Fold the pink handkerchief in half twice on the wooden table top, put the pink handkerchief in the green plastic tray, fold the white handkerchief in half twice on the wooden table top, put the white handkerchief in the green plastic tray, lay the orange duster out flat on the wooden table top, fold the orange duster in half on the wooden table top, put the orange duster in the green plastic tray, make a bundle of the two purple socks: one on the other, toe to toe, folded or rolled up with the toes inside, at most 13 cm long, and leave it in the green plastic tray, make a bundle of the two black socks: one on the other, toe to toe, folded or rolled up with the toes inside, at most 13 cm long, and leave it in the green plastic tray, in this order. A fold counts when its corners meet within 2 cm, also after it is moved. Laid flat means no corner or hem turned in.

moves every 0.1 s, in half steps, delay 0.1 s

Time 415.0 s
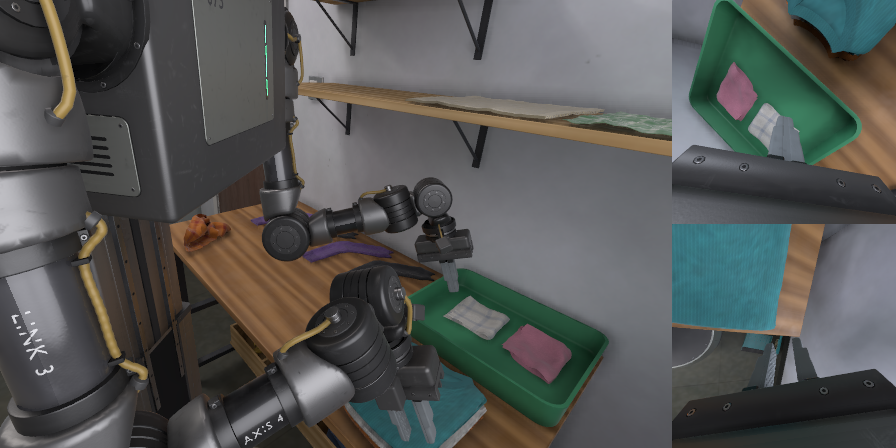C525 R534615330539590483583457464024e458585293 L571611412534593485415537537000e479585421

B485500501
B471500501
B458500500
B448500500
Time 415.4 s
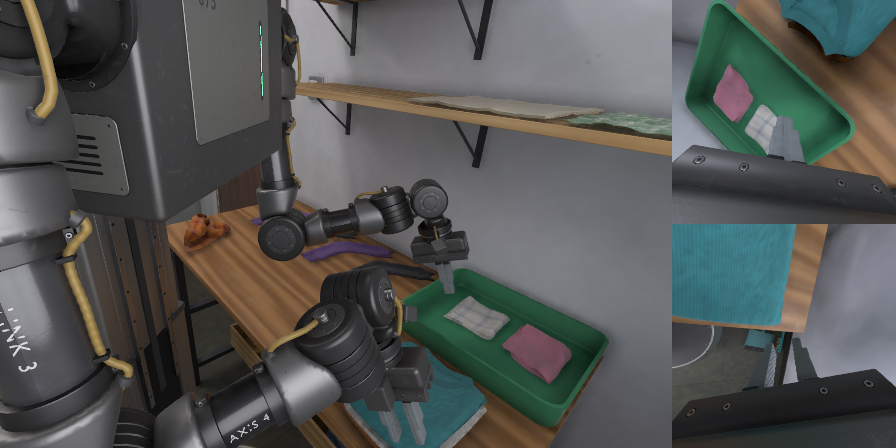C525 R527616331538591483583458464024e447585295 L565612413534593485415537537000e469585423

B440500499
B436500499
L502500500 B435500499
B436500500
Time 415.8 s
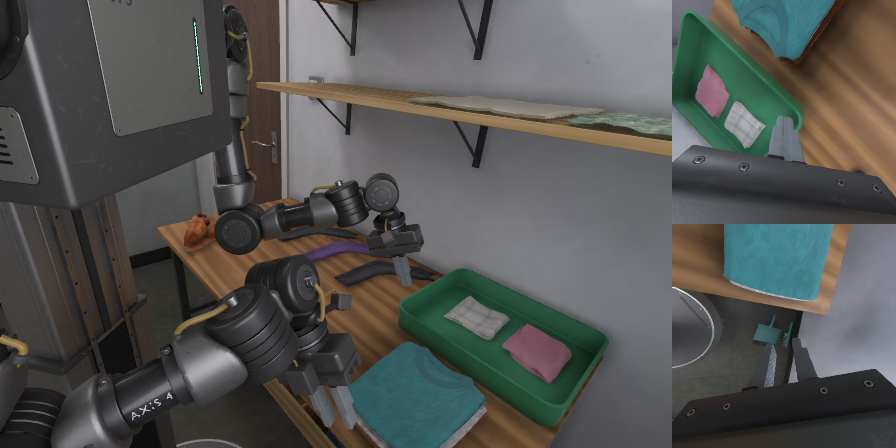C525 R504615335539590483583457463024e428585299 L542611417534593485415537537000e450585427

B440500500
B446500500
B457500500
B468500500
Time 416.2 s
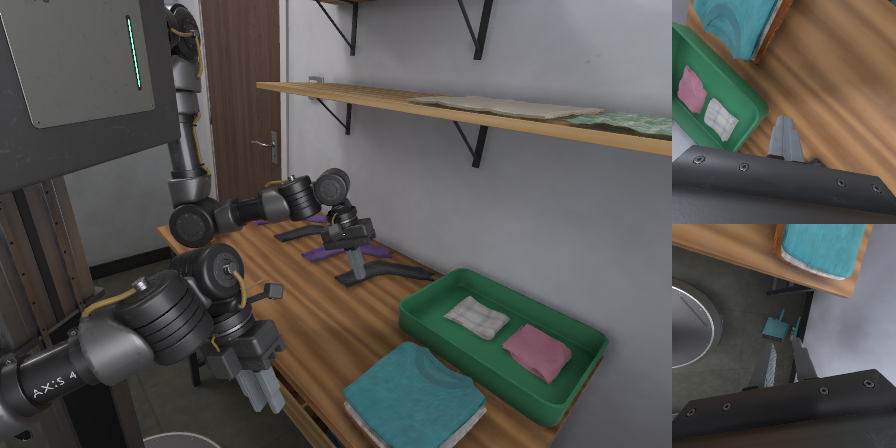C525 R479615340539590482583457463024e404584303 L517611422535593485415538537000e425585431

B481500500
B493500501
B499500506
B500500515
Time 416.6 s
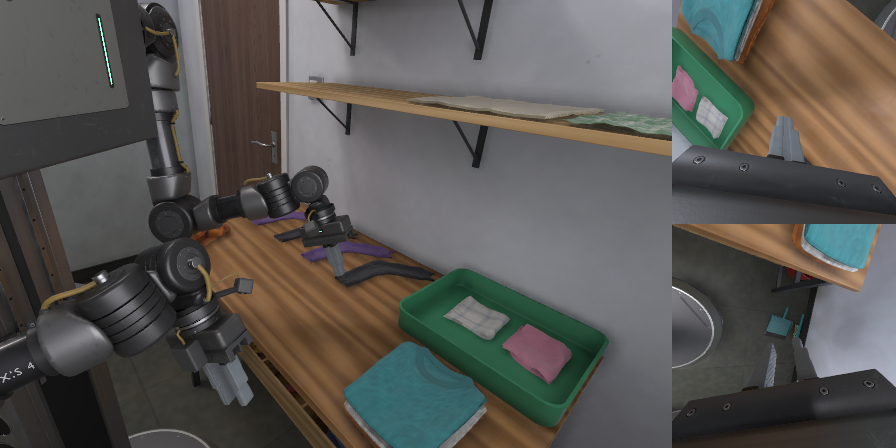C525 R470615342539590482583457464024e394584305 L508611424535593485415538537000e416585433

B499500525
L496498504 B498500534
R498498504 B497500542
L498500502 B497500550
